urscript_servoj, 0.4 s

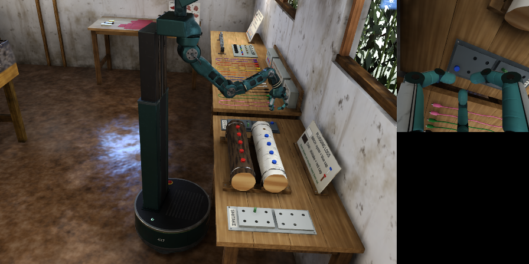R joints -31 40 75 -18 -79 -154, 580 256 137, 0 0 -100, -100 -4 0, 32, tips 0 -24 136, 21 12 136, -21 12 137. Torso joints 692. Base. Camera 475 -1667 1063, -16 84 -51, 98 22 5
servoj([-0.5326, 0.7036, 1.3039, -0.3169, -1.3852, -2.6877])
rq_move(201)
set_thumb([0.000, -0.024, 0.136])
set_index([0.021, 0.012, 0.136])
set_middle([-0.021, 0.012, 0.137])
set_torso([0.692])
set_base([0.000, 0.000, 0.0000])

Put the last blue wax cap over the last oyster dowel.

servoj([-0.5841, 0.7390, 1.0516, -0.3416, -1.1768, -2.6065])
set_base([0.000, 0.000, -0.0006])
